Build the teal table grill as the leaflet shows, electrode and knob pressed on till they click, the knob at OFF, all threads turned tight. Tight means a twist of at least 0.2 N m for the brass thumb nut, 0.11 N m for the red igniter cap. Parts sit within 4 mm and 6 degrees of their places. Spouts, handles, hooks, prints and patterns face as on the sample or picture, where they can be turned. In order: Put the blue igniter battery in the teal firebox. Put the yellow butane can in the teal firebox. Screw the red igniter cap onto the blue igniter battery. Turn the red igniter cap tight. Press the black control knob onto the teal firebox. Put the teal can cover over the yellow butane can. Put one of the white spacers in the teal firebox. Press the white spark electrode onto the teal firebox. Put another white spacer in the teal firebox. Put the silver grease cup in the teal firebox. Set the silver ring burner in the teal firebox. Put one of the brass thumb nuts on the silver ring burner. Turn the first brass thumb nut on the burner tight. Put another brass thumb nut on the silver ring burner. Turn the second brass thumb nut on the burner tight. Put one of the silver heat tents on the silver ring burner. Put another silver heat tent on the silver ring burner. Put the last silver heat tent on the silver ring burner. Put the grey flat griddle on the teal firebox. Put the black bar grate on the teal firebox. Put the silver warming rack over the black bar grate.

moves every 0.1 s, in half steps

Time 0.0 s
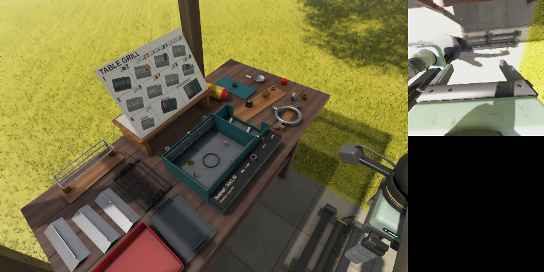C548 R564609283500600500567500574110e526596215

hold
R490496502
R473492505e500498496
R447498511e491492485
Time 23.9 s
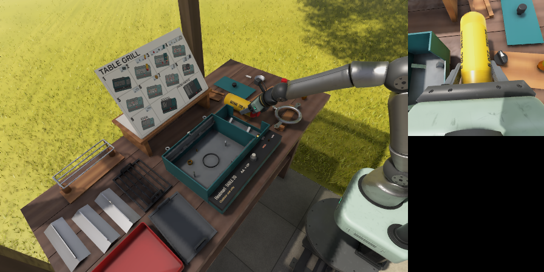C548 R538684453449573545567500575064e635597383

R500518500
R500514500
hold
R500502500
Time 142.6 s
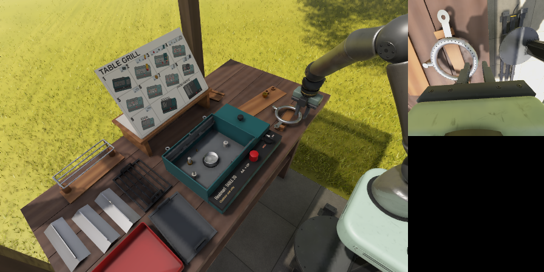C548 R599681432500600500571500430028e604561366

hold
hold
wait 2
R499500502
hold
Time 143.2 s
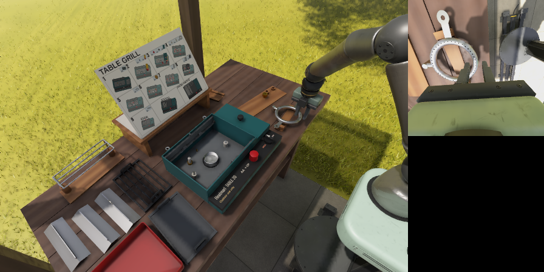C548 R599681433500600500571500430028e604562366

hold
hold
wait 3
R500516500
R500530500497500501500
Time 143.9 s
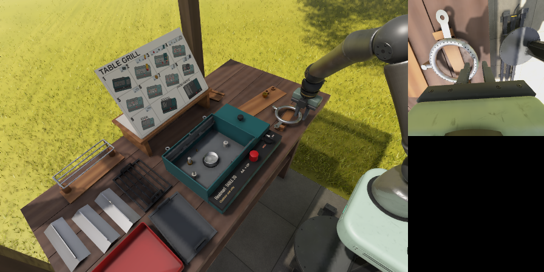C548 R599684433500600500571500430028e603562367

R500532500
R500524500500500500500e484512510
R500514500
R500506500
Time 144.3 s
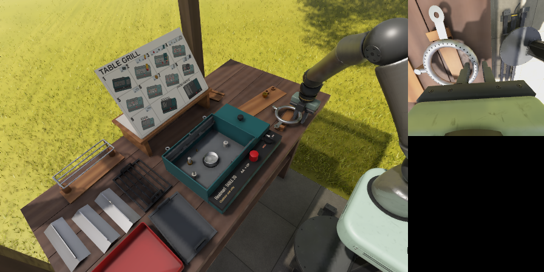C548 R599688433500600499571500430028e601565370

hold
R500500500500500500472
hold
hold
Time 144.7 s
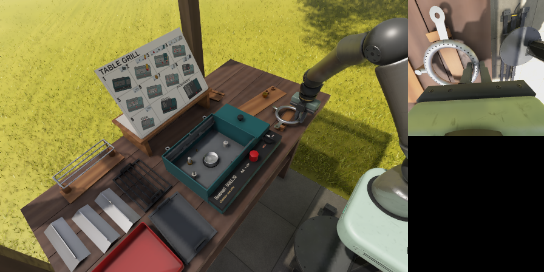C548 R599688433500600499571500430017e601565370

hold
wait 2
R500480500
R498458499
R493430497
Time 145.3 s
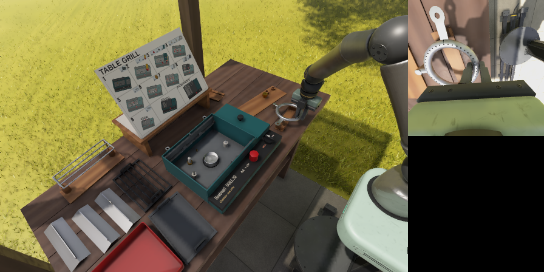C548 R599682432500600499571499430017e602563368

R483410490
R465398475500498500500
R443400461
R418420448
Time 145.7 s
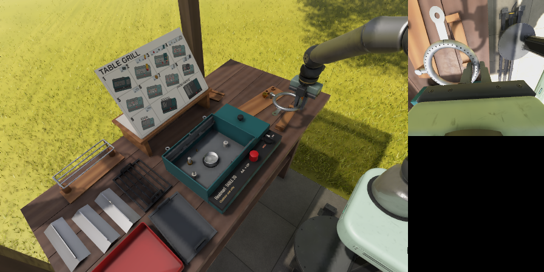C548 R589661426500600500572500431017e608555354

R404446437500498500500
R395468431
R393482427
R390490428500498500500
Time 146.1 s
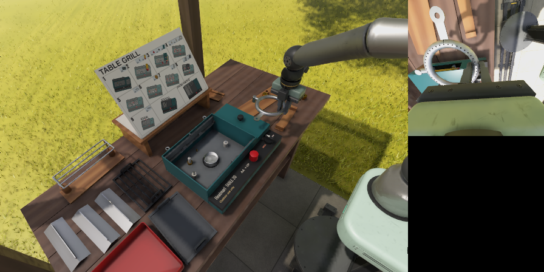C548 R565654411501600499573499431017e607553345

R390492428
R391490426501498503500
R391490426
R390490428499498502500e455524469
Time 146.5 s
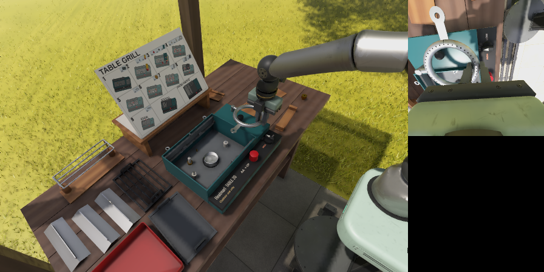C548 R541652396500600500573500432017e600556338

R390492428500498500500
R391498426
R394510428
R402534436499498502500
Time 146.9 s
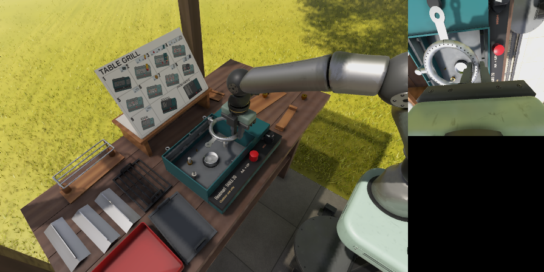C548 R517654380501600500574499433017e588563332

R415556441
R439574459
R463580475
R483570488
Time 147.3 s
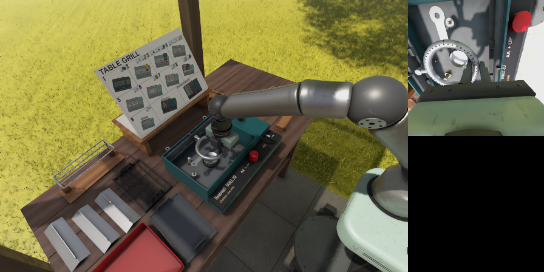C548 R505670372501600499575499433017e576574330

R493554497
R498538499
R500524500
R503512499
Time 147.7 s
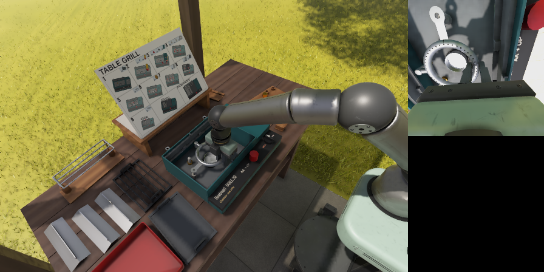C548 R504677372500600499575499433017e573577331

hold
R500498500502500501500
hold
hold
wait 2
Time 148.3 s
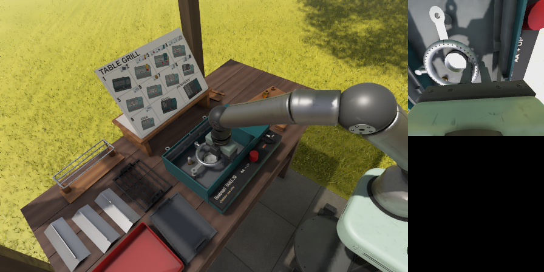C548 R504677372500600500574500433017e573577330

hold
R500502500
R498506499
R498510499
R497510501
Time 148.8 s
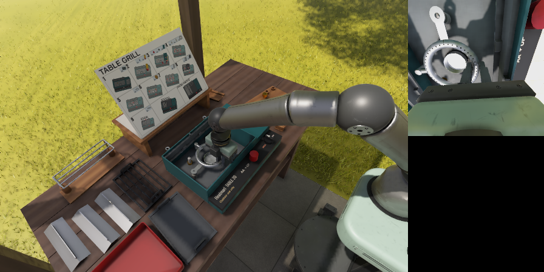C548 R504679372500600500574500433017e572578330

R500510500
R500510500
R500510500
R500510500
